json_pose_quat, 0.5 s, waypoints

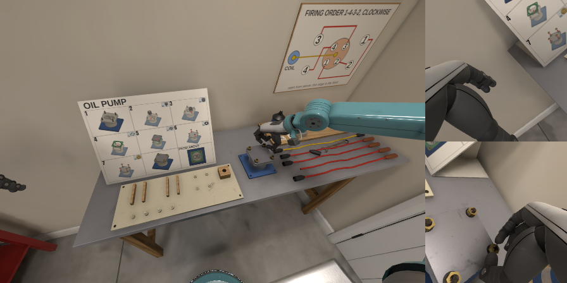R 508 -323 61, -1 -1 -100, 91 42 -1, 9, tips 18 30 107, 18 64 108, 6 43 74. L 398 410 151, 0 0 -100, -100 0 0, 96, tips 15 12 123, 21 -106 124, 4 -106 125. Base. Head -14 44. Camera 170 -20 480, 69 -18 -70, -25 -97 0
{"right": {"position": [0.508, -0.323, 0.061], "rotation": [0.002, -0.539, -0.842, 0.005], "gripper": 0.009, "thumb": [0.018, 0.030, 0.107], "index": [0.018, 0.064, 0.108], "middle": [0.006, 0.043, 0.074]}, "left": {"position": [0.398, 0.410, 0.151], "rotation": [0.000, -0.707, 0.707, 0.000], "gripper": 0.096, "thumb": [0.015, 0.012, 0.123], "index": [0.021, -0.106, 0.124], "middle": [0.004, -0.106, 0.125]}, "base": [0.000, 0.000, 0.000], "head": [-0.249, 0.775]}

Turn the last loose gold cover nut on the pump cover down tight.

{"right": {"position": [0.510, -0.322, 0.061], "rotation": [-0.001, -0.201, -0.980, 0.006]}}
